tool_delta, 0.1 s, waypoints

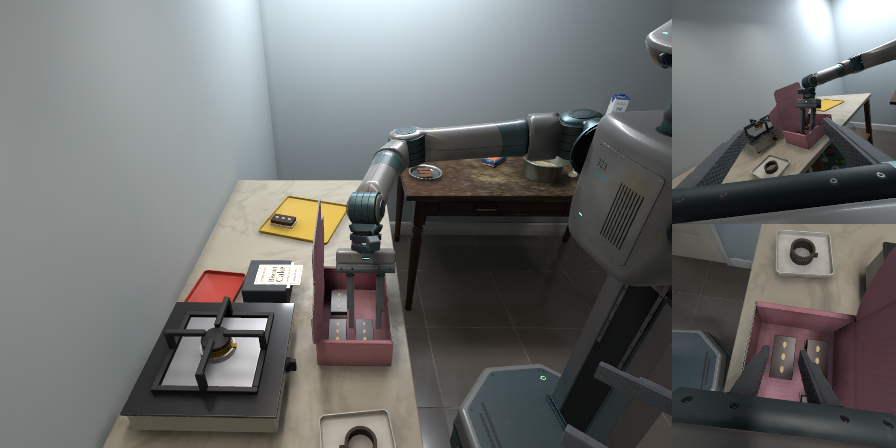R 56 685 633, -1 89 -45, -100 0 3, 49. L 309 460 288, -71 7 70, 70 13 70, 128. Base. Camera 740, -1 55 83, 100 1 0

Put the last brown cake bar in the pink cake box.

R518500441500500499500 L500500500 B500500500
